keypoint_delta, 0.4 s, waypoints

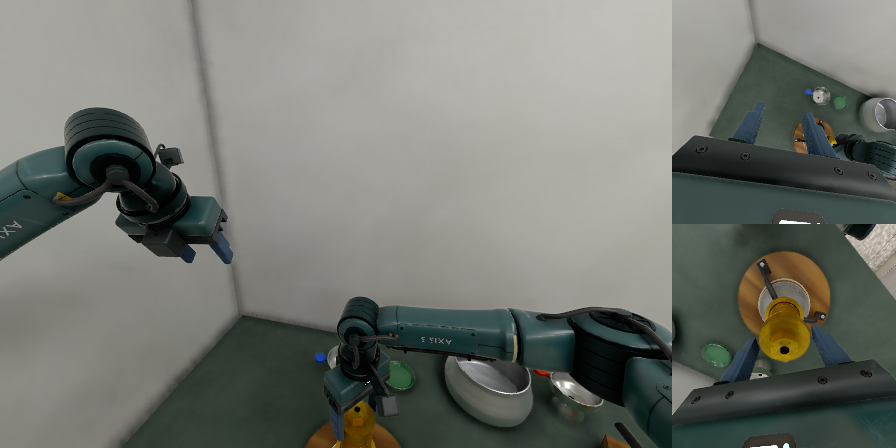R 38 485 326, 0 100 -1, -81 0 -59, 74. L -208 183 374, 2 81 59, 100 0 -4, 53. Base. Camera 677, 0 33 94, 100 0 0

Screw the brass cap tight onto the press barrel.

R500500500486499488516499511 L500501499501499502501499501 B500500500
